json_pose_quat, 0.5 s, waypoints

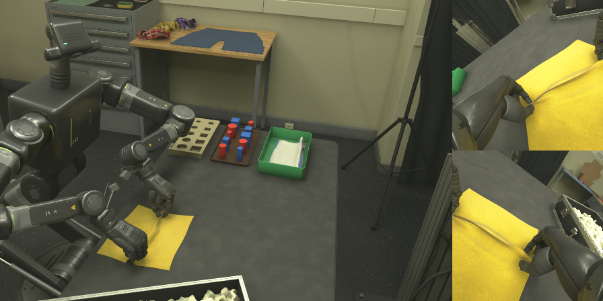R 415 -278 15, 1 12 -99, 100 -1 1, 11, tips 15 26 124, 15 60 126, 7 44 74, -10 40 66, -22 39 60. L 415 -84 13, -1 -12 -99, -100 1 1, 0, tips 16 -38 123, 17 -54 123, 7 -45 63, -10 -43 56, -22 -42 51. Base. Camera 863 -1122 932, -19 84 -51, 97 25 4
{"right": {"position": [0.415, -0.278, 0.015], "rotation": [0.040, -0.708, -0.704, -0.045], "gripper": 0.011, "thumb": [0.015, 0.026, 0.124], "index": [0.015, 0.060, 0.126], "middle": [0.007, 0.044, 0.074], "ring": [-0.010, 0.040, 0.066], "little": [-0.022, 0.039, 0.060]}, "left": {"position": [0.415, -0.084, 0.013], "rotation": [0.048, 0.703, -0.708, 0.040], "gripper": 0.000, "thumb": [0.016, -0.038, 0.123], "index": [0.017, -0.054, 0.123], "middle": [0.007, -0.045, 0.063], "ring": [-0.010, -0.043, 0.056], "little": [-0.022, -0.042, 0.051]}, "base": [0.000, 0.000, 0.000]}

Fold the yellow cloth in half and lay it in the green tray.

{"right": {"position": [0.413, -0.278, 0.011], "rotation": [0.044, -0.708, -0.704, -0.041], "gripper": 0.000, "thumb": [0.017, 0.044, 0.120], "index": [0.019, 0.043, 0.120], "middle": [0.007, 0.044, 0.068], "ring": [-0.010, 0.040, 0.061], "little": [-0.020, 0.039, 0.055]}, "left": {"position": [0.416, -0.082, 0.010], "rotation": [0.046, 0.704, -0.708, 0.039], "thumb": [0.016, -0.047, 0.120], "index": [0.018, -0.046, 0.121], "middle": [0.006, -0.044, 0.064], "ring": [-0.011, -0.043, 0.055], "little": [-0.021, -0.042, 0.051]}}
